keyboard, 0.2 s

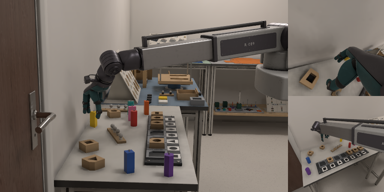R -190 374 1382, 0 100 1, -60 -1 80, 69, tips 15 6 122, 24 89 123, 6 89 123, -8 31 78, -18 32 70. Base. Camera 504, 0 22 98, 100 -2 0

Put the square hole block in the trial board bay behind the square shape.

> a2 f1 s11
